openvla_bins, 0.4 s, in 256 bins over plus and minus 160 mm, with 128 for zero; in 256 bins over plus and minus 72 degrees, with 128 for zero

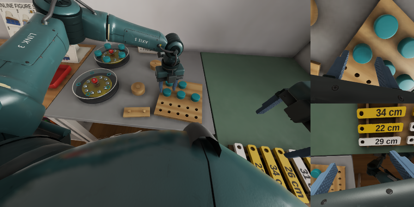R 309 68 298, -1 58 82, 7 82 -57, 106. L 59 -72 561, 0 59 81, 98 -15 10, 54. Base. Head 17 54. Camera 465, 0 -58 -81

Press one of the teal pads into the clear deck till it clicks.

128 128 128 128 128 128 247 128 136 138 128 128 128 124 128 128 128 128 128
